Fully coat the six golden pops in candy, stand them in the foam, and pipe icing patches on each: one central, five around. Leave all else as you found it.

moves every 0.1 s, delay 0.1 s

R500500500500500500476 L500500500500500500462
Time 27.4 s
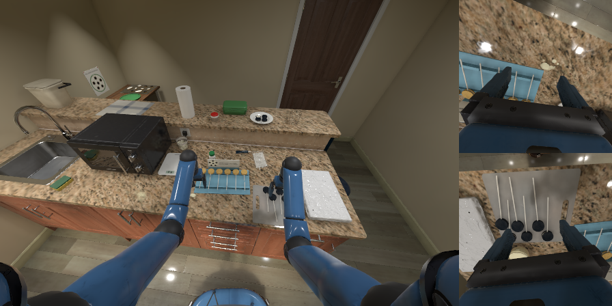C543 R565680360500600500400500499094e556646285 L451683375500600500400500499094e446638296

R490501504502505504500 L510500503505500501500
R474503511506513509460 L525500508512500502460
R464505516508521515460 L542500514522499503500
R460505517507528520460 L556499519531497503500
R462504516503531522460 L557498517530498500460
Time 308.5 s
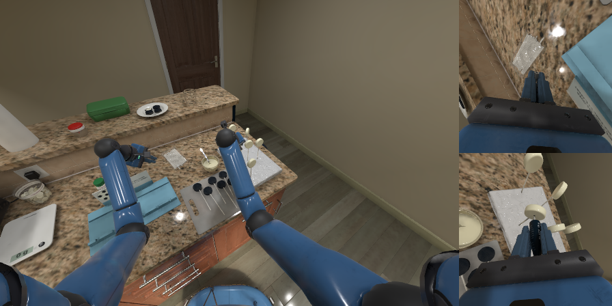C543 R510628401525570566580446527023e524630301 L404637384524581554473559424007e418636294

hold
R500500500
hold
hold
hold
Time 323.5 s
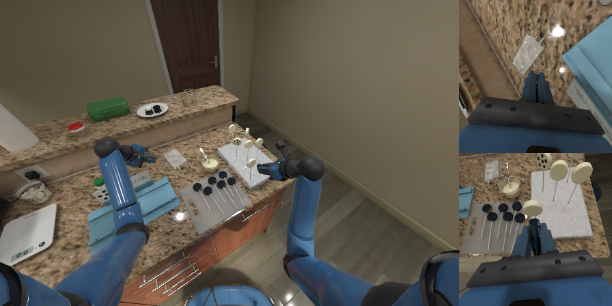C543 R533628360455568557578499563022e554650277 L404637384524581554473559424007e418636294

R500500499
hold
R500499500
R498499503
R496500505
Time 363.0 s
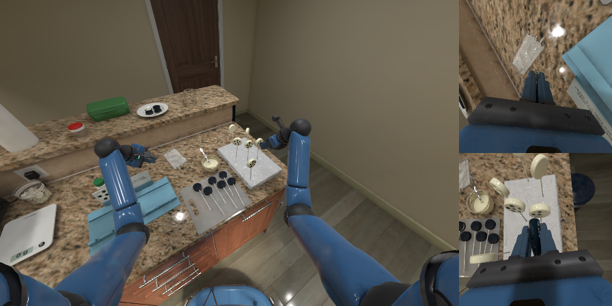C543 R542627398462579548579500562022e558630307 L404637384524581554473559424007e418636294

R505507496
R504513502
R500510506
R497503506
R497500504
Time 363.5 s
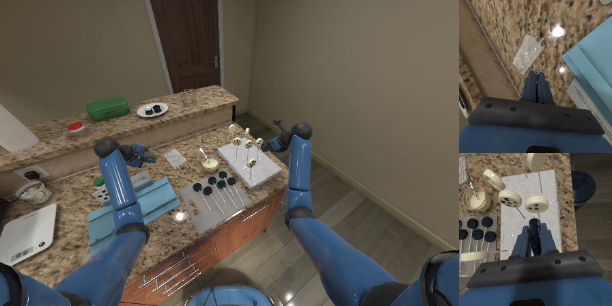C543 R544631398462579548579500562022e559631305 L404637384524581554473559424007e418636294

hold
hold
hold
hold
hold
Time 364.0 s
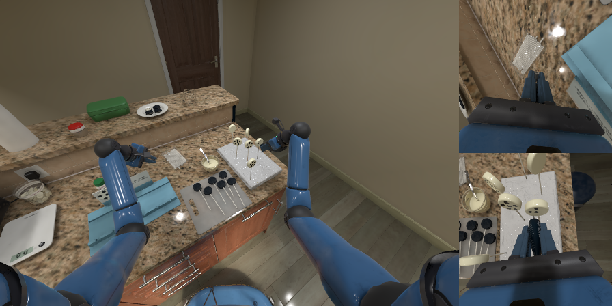C543 R543631399462579548579500562022e558631306 L404637384524581554473559424007e418636294

R500500499500500500504
hold
hold
hold
hold
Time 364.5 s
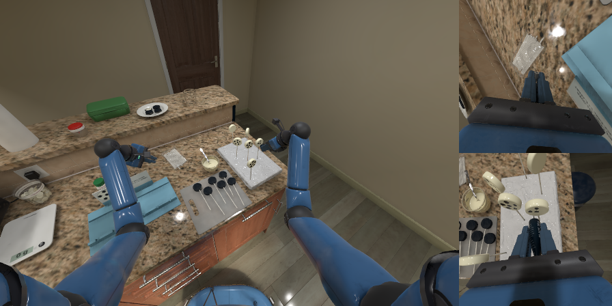C543 R543631399462579548579500562022e558631305 L404637384524581554473559424007e418636294

hold
hold
R500499500500500500508
hold
hold
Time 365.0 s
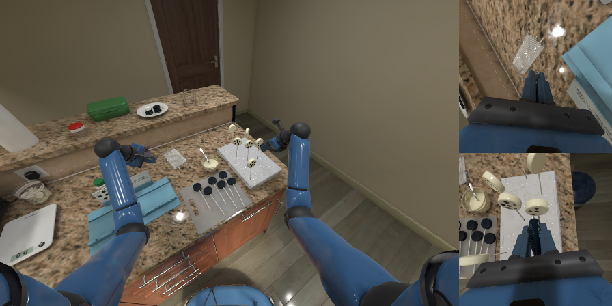C543 R543631399462579548579500562022e558631305 L404637384524581554473559424007e418636294

hold
hold
hold
R503499496
R506499493
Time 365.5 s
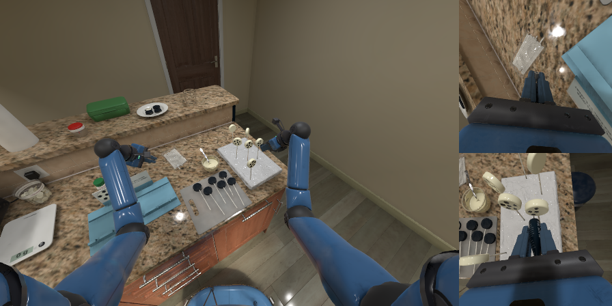C543 R544631399462579548579500562022e559631305 L404637384524581554473559424007e418636293

R510500499
R512500508
R507500510
R499500507
R497499504
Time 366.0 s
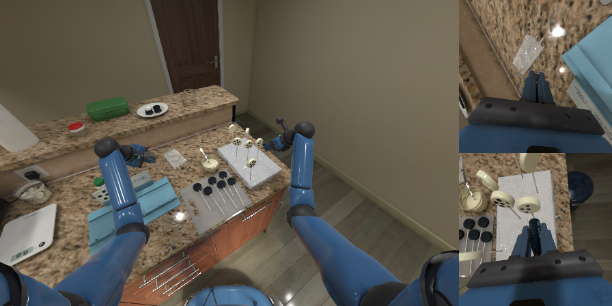C543 R548631400461579548579501562022e560630307 L404637384524581554473559424007e418636293

hold
hold
hold
R500500500500500500504
R500500500
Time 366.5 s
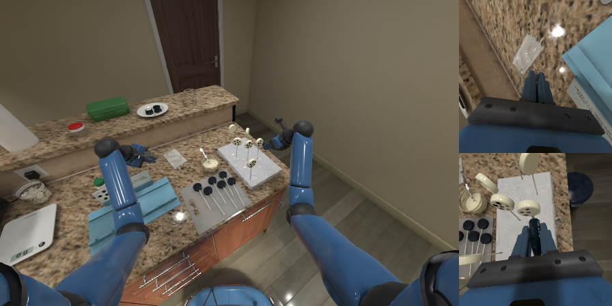C543 R547631401462579548579500562022e560629307 L404637384524581554473559424007e418636294

hold
hold
hold
hold
R500500499500500500508
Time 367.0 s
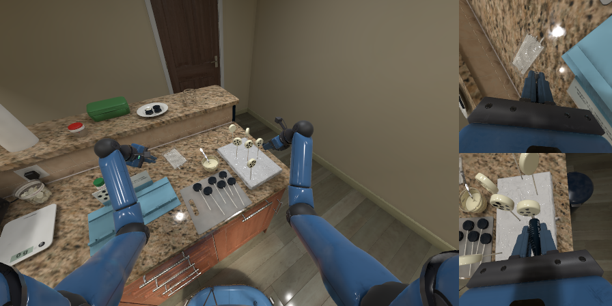C543 R547631401462579548579500562022e560629307 L404637384524581554473559424007e418636294

hold
R500500500
hold
hold
hold
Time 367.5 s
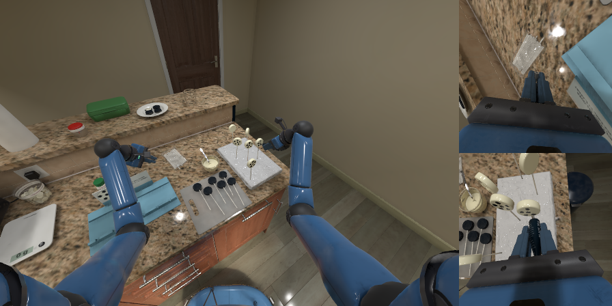C543 R547631401462579548579500562022e560629307 L404637384524581554473559424007e418636294

hold
hold
R503499496
R505497493
R505491497
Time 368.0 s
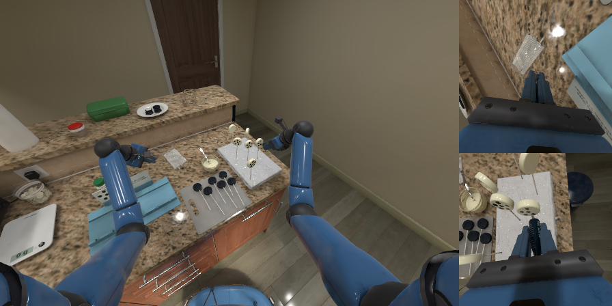C543 R548631400462579548579500562022e561630306 L404637384524581554473559424007e418636293

R503486503
R500490506
R497497506
R497500504
hold
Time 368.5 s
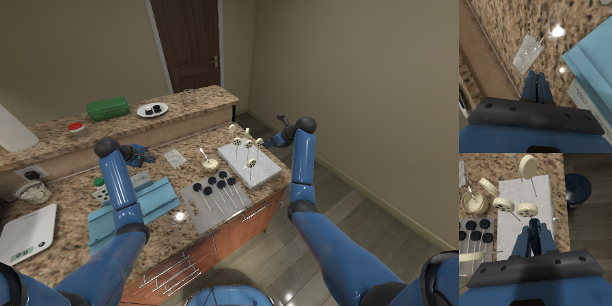C543 R548627402462579548579500562022e561627309 L404637384524581554473559424007e418636293

hold
hold
R500499500500500500505
hold
R500500500
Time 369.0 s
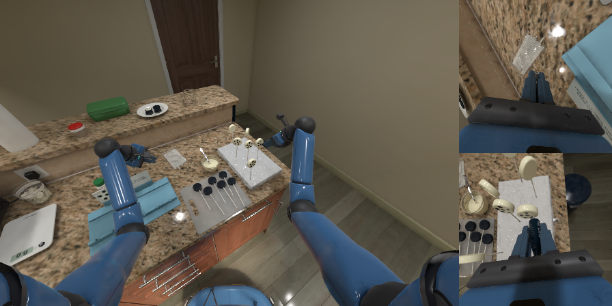C543 R548627402462579548579500562022e561627309 L404637384524581554473559424007e418636294

hold
hold
hold
hold
hold
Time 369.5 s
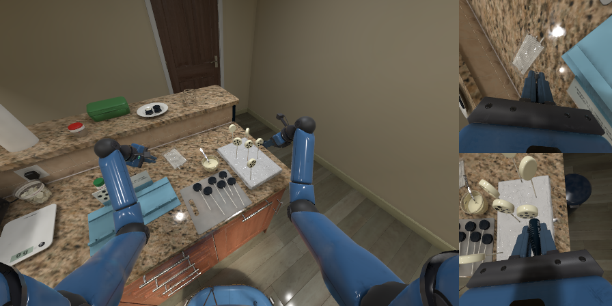C543 R548627402462579548579500562022e561627309 L404637384524581554473559424007e418636294

R500499499500500500508
hold
hold
R500500500
hold
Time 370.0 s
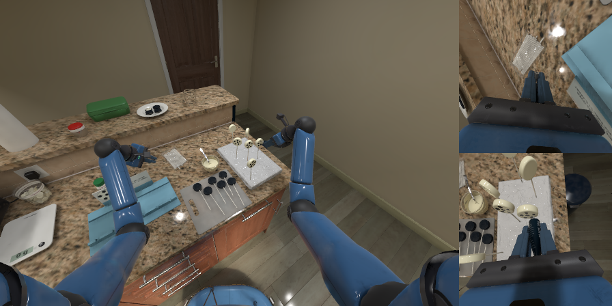C543 R548627402462579548579500562022e561627309 L404637384524581554473559424007e418636294

hold
hold
hold
R505488498508496497500
R508478499515490494500
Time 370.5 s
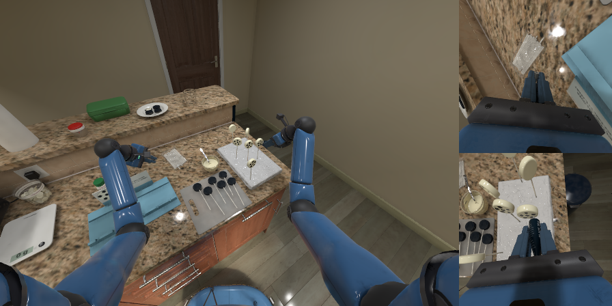C543 R548627402462579548579500562022e561627309 L404637384524581554473559424007e418636294

R503483515516481491500
R495493533515474488500
R490502541515471486500
R487506541515471485500
R485509539515474486500
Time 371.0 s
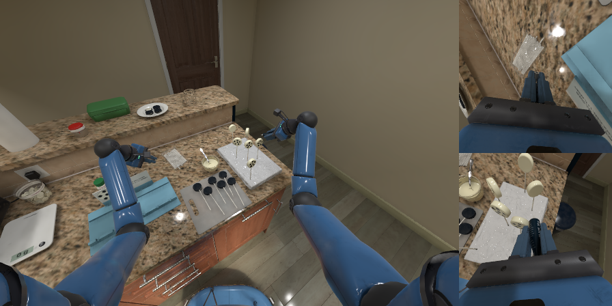C543 R547622415455572553541464584022e562617317 L404637384524581554473559424007e418636294

R483510535514478489500
R483511524510485493500
R485511513505492496500
R490508505502497498500
R496503501
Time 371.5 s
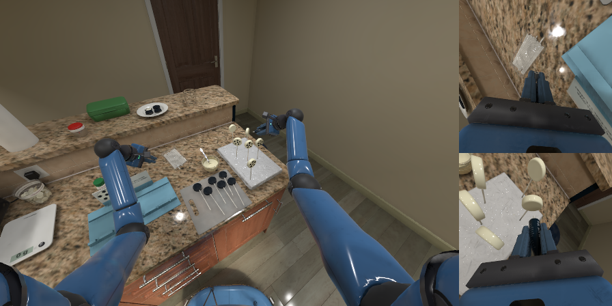C543 R539628429450570551509446584022e560608323 L404637384524581554473559424007e418636294

hold
hold
hold
hold
hold
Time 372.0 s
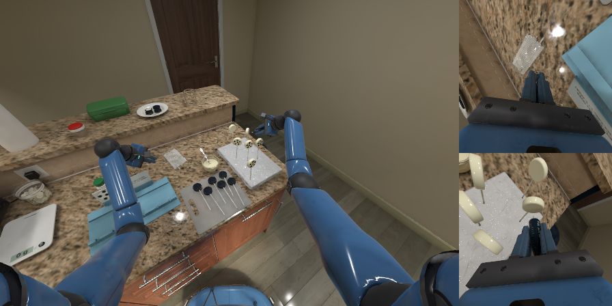C543 R538628429450570551509446583022e560608323 L404637384524581554473559424007e418636294

hold
hold
hold
hold
hold
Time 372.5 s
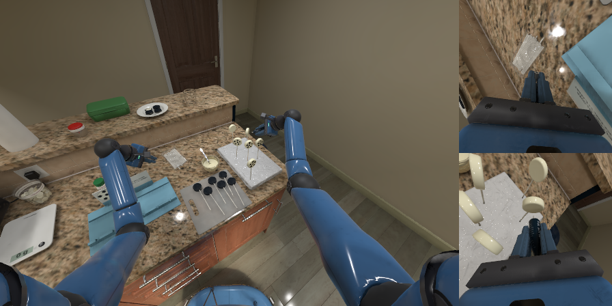C543 R538628429450570551509446583022e560608323 L404637384524581554473559424007e418636294

hold
R497499499
R495499499
R494499500
R493499502
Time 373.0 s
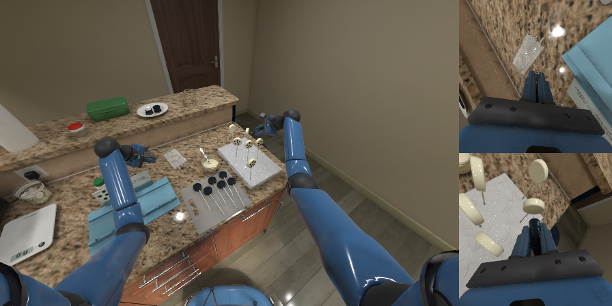C543 R537628429450570551509446583022e559608323 L404637384524581554473559424007e418636294

hold
hold
hold
R500500499
hold
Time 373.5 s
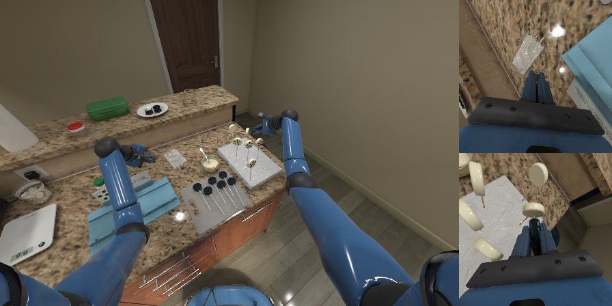C543 R536628430450570551509446583022e558608323 L404637384524581554473559424007e418636293

hold
hold
R500499500500500500504
hold
hold
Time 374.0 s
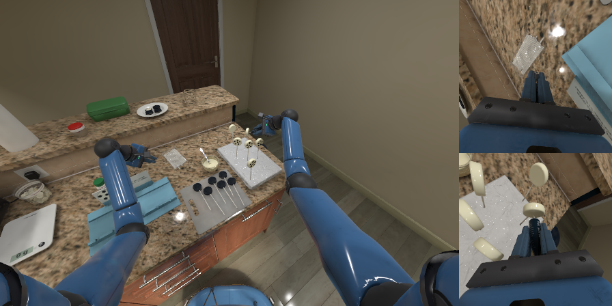C543 R535628430450570551509446583022e558608323 L404637384524581554473559424007e418636293

hold
hold
hold
hold
R500500500500500500508
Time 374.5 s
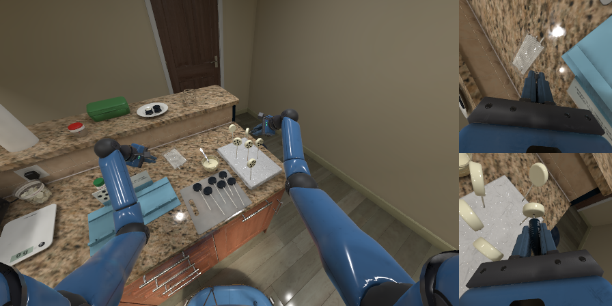C543 R536628430450570551509446583022e558608323 L404637384524581554473559424007e418636294

hold
hold
R500499499
hold
hold
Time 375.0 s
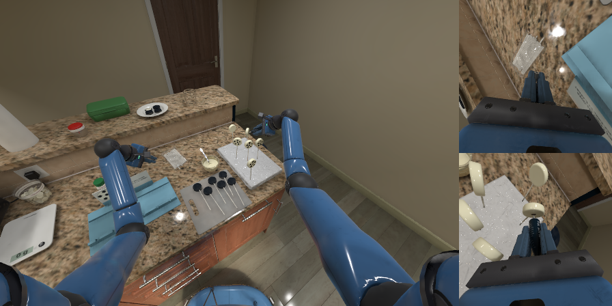C543 R535628430450570551509446583022e558608323 L404637384524581554473559424007e418636293

hold
R501500500
R505499498
R508498497
R504493498
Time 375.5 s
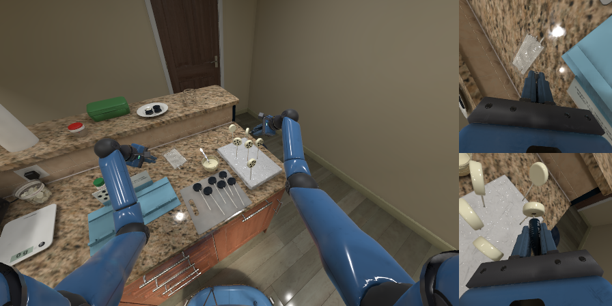C543 R536628429450570551509446583022e559608323 L404637384524581554473559424007e418636293

R499488500
R494490501
R493496502
hold
R499500500
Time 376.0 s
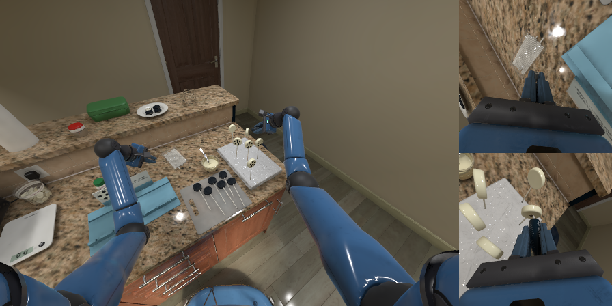C543 R535624430450570551509446584022e558607324 L404637384524581554473559424007e418636294

hold
hold
hold
R499499500
R499499500500500500505
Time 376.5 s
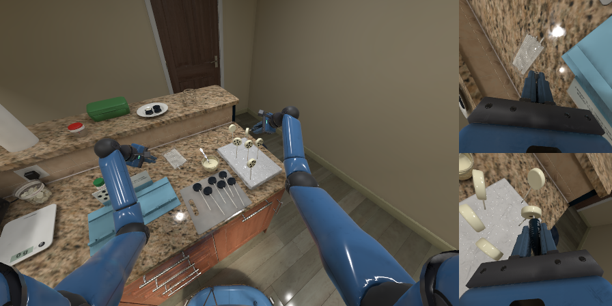C543 R535625430450570551509446583022e558607324 L404637384524581554473559424007e418636294

hold
hold
hold
hold
hold
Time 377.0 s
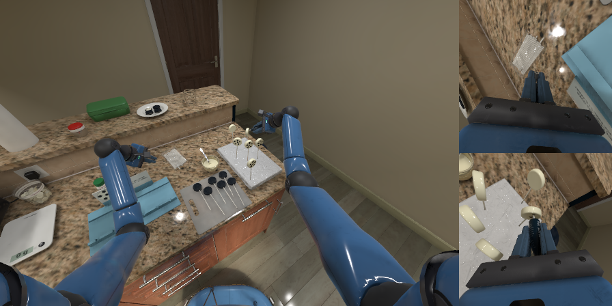C543 R535624430450570551509446583022e558607324 L404637384524581554473559424007e418636294

R500500500500500500508
hold
hold
hold
hold
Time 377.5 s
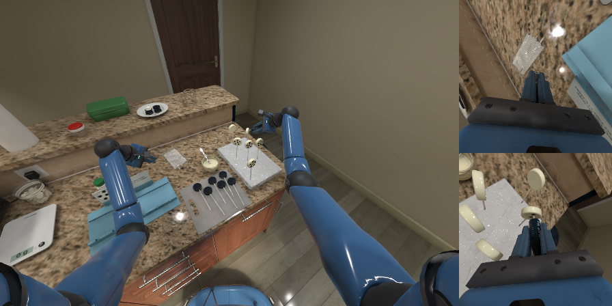C543 R535625430450570551509446584022e558607324 L404637384524581554473559424007e418636293

hold
R505499498
R508500495
R503504491
R496508489
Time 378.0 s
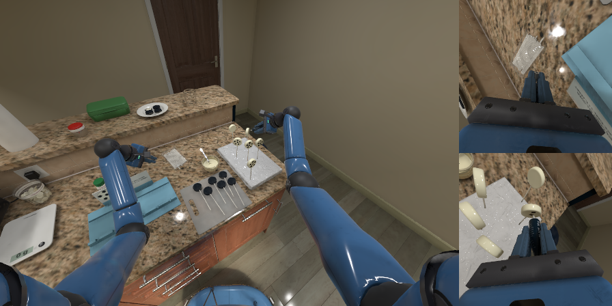C543 R537625428450570551509446583022e559609322 L404637384524581554473559424007e418636293

R493506494
R492502499
R495500501
hold
hold
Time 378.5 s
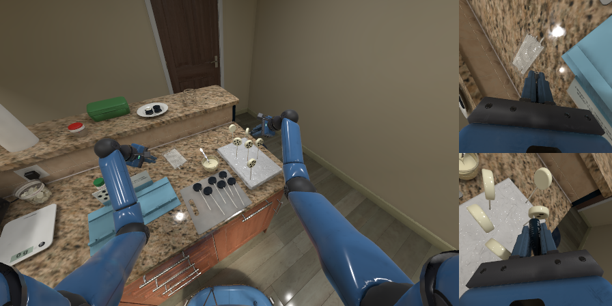C543 R534627427450570551509446584022e558611321 L404637384524581554473559424007e418636294

hold
hold
hold
hold
hold
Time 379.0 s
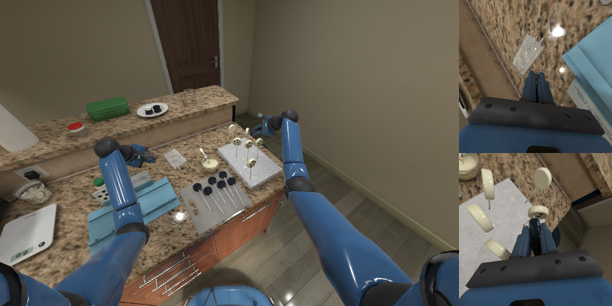C543 R534627427450570551509446583022e557611321 L404637384524581554473559424007e418636294

R500500500500500500505
hold
hold
hold
hold
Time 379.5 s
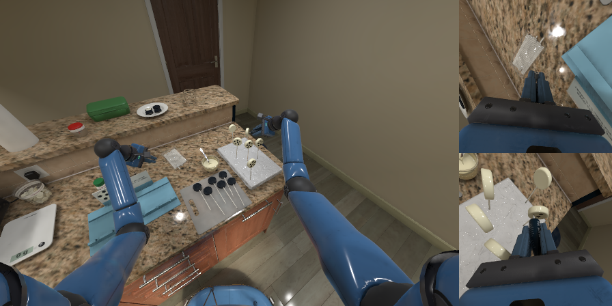C543 R534627427450570551509446584022e557611321 L404637384524581554473559424007e418636294

hold
R500499499500500500508
hold
hold
hold
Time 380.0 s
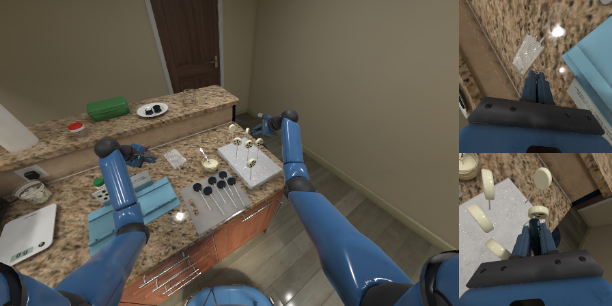C543 R534627427450570551509446584022e557611321 L404637384524581554473559424007e418636294

hold
hold
hold
hold
R505499498
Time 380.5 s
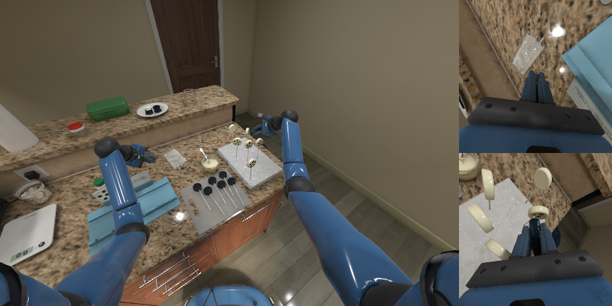C543 R534627427450570551509446584022e557611321 L404637384524581554473559424007e418636293

R508500497
R506507500
R502513504
R497510505
R494503503
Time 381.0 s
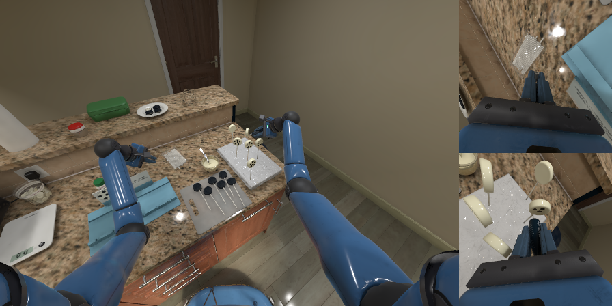C543 R536630427450570551509446584022e558612321 L404637384524581554473559424007e418636294

R496500501
hold
hold
hold
R500500500
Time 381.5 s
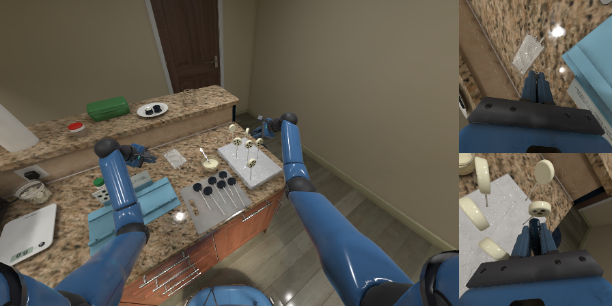C543 R535631428450570551509446583022e558611321 L404637384524581554473559424007e418636294

hold
hold
hold
R500499499501500500504
hold
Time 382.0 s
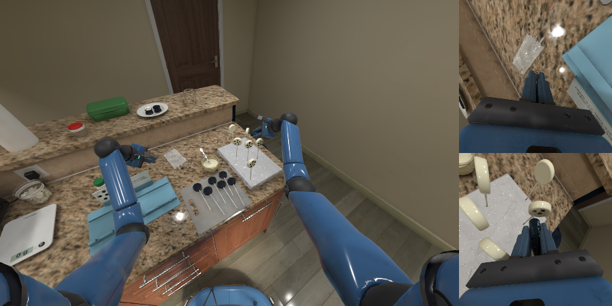C543 R535631428450570551509446583022e558612321 L404637384524581554473559424007e418636293

R500500500500500500500
hold
hold
hold
hold
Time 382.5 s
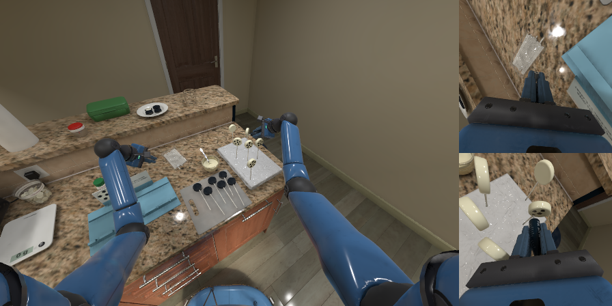C543 R535631428450570551509445583022e558612321 L404637384524581554473559424007e418636293

hold
R500499499500500500508
hold
hold
R500500500
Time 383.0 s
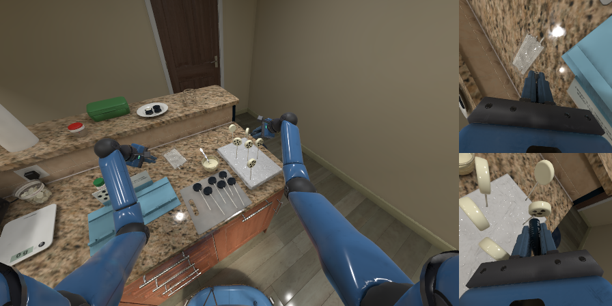C543 R535631428450570551509445583022e558612321 L404637384524581554473559424007e418636294

hold
hold
hold
hold
hold
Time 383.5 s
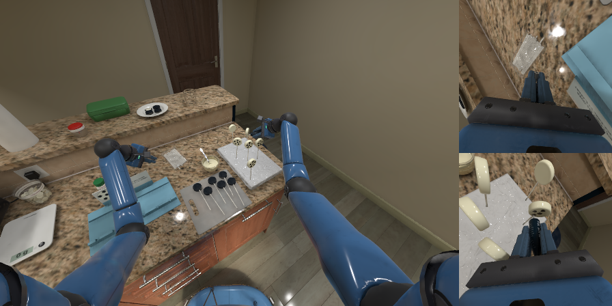C543 R535631428450570551509445583022e558612321 L404637384524581554473559424007e418636294

R505499498
R509499498
R508499506
R504499513
R498499511
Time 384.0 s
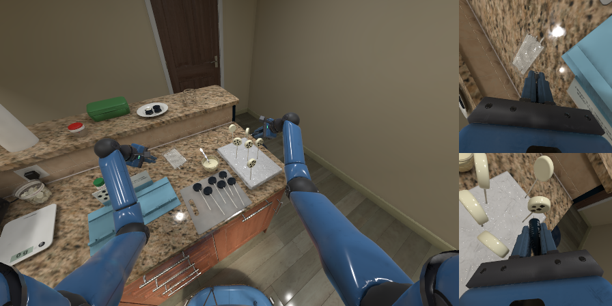C543 R537631430450570551509445583022e559608323 L404637384524581554473559424007e418636294

R495500506
R496499502
hold
hold
R500500499
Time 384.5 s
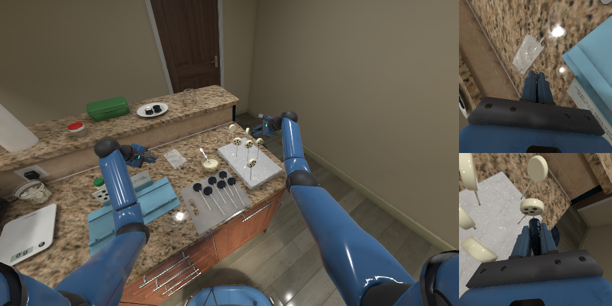C543 R536631432450570551509445583022e559606324 L404637384524581554473559424007e418636293

hold
hold
hold
hold
R500499500500500500504
